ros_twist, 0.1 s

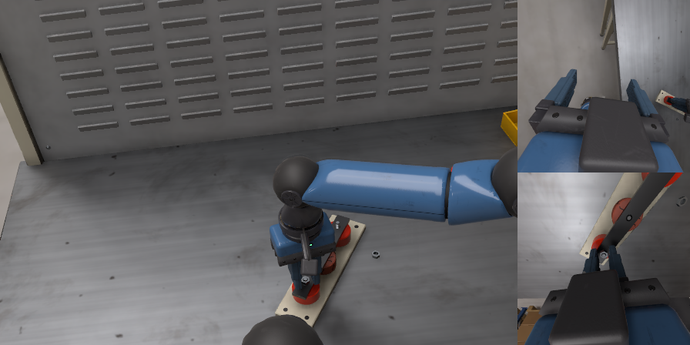R 612 40 63, 0 0 -100, -51 -86 0, 21. L 444 408 284, 45 24 -86, 53 -85 4, 94. Base. Camera 103 570 1002, 54 -49 -68, -72 -69 -9

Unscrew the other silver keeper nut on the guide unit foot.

right_twist: {linear: {x: -0.003, y: 0.002, z: -0.004}, angular: {x: 0.00, y: 0.01, z: -2.15}}
right_gripper: {position: 0.021}
left_twist: {linear: {x: 0.000, y: 0.000, z: 0.000}, angular: {x: 0.00, y: 0.00, z: 0.00}}
left_gripper: {position: 0.094}
cmd_vel: {linear: {x: 0.000, y: 0.000}, angular: {z: 0.00}}
